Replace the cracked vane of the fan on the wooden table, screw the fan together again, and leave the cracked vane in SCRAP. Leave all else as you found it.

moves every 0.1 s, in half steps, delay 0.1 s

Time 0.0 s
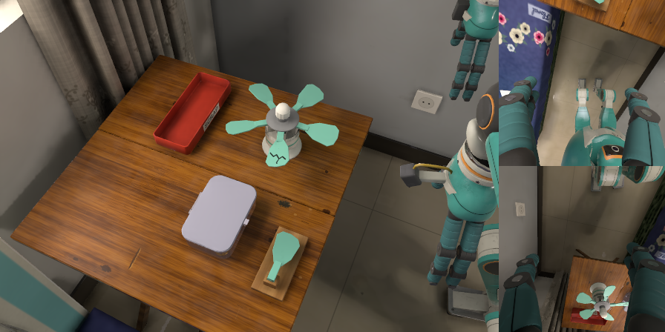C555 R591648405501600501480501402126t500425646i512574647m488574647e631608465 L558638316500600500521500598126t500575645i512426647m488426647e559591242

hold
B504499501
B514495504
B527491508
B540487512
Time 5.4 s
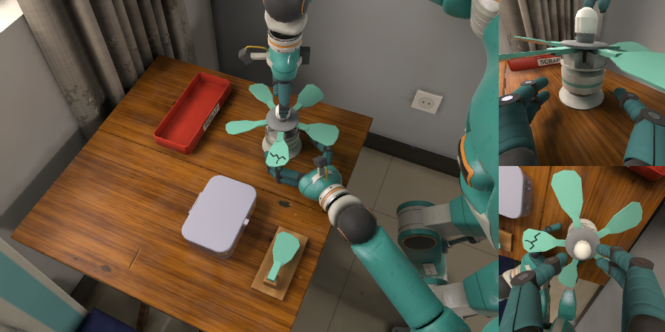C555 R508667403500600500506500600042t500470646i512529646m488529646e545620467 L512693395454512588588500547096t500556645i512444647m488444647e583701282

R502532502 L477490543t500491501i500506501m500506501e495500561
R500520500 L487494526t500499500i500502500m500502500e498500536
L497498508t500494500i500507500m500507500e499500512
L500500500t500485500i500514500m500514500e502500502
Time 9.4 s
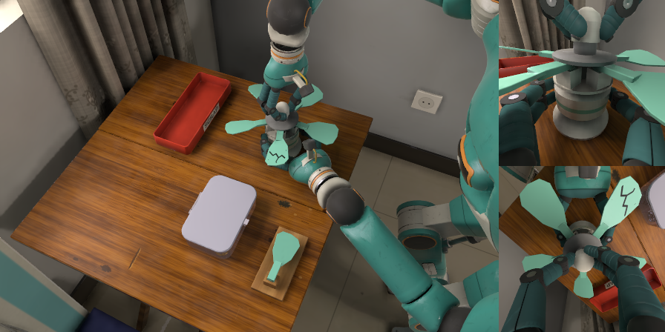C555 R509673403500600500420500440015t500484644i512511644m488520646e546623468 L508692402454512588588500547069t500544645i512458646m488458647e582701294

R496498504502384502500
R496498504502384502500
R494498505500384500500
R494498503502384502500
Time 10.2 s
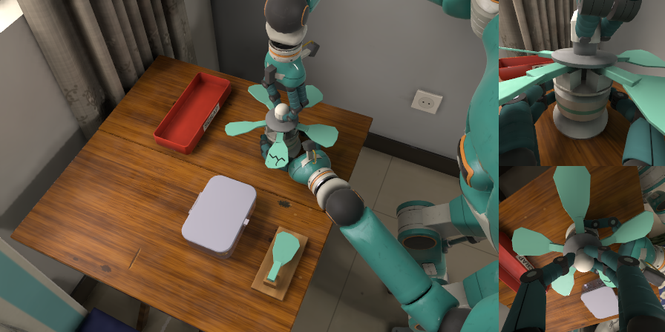C555 R509673404500600500574499433015t500484644i512511644m488520646e547622468 L508692402454512588588500547069t500544645i512458646m488458647e582701294

R496498498502384502500
R496498496500384502500i500484493m500470486e498494498
R498498496500384502500
R500498496500384502500
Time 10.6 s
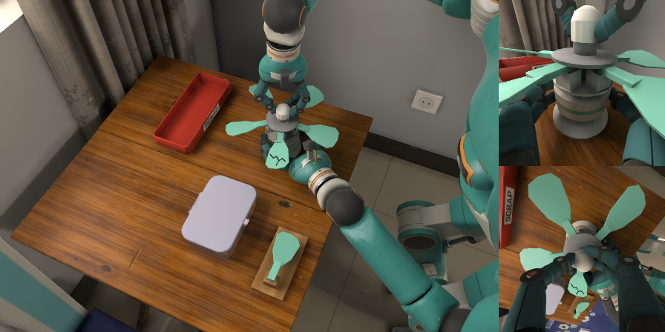C555 R508673404500600500599500514015t500484644i512511644m488520646e546622468 L508692402454512588588500547069t500543645i512458646m488457647e582701294

R500498496500384502500
R500500496500410502500
R502500498500458500500
hold
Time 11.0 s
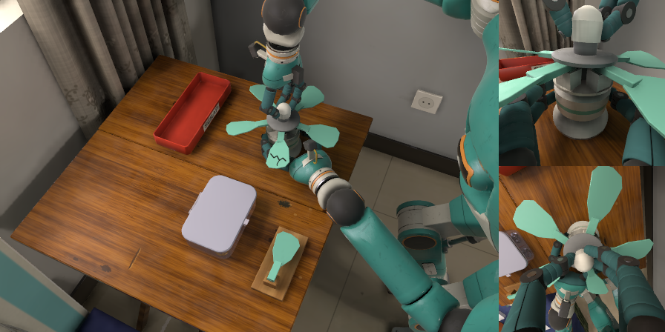C555 R507673403500600500565500576015t500484644i512511644m488520646e546623467 L509692402454512588589501546069t500544645i512458646m488458647e582701294

R502498500498498500500
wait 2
Rt500516493i500492497m500484494
Rt500501500i500499500m500499500
Rt500499500i500501500m500501500
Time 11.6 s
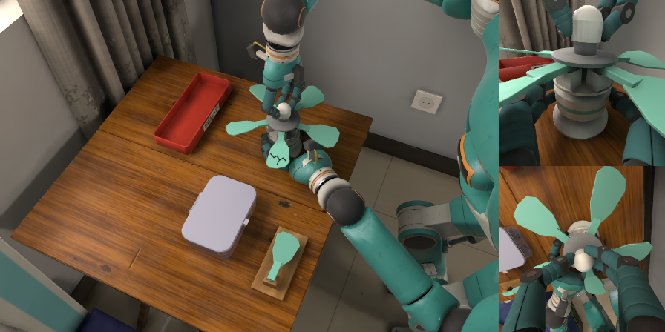C555 R507673403500600500563500577016t500483644i512511645m488520646e546623467 L509692402454512588589501547069t500544645i512458646m488458647e582701294

R502500500500502500500t500498500i500503500m500503500
Rt500498499i500504500m500503500
R502500500500510500500t500495500i500510501m500505500
R504500500500550500500t500494500i500513501e500494500
R506500499500594500500i500513501m500501500
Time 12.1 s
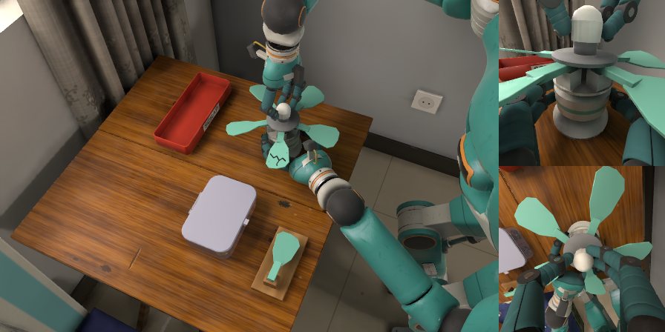C555 R507673403500600500565500576024t500479645i512516645m488524647e546623467 L509692402454512588589500546069t500544645i512458646m488458647e582701294

R504500500500614498500i500507501m500499500
R502500500498616498500t500499501i500501501
R502500500498616500500e502496502
R502500502500616500500i500498500
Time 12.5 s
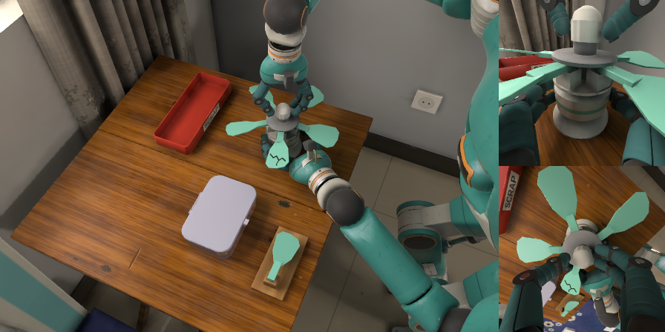C555 R508673403500600500600500507035t500474645i512527646m488526647e546623467 L509692402454512588589500546069t500544645i512458646m488458647e582701294

R500500500500616498500
R500502500498616498500
R500500500498616498500
R500500500500616498500e500496502
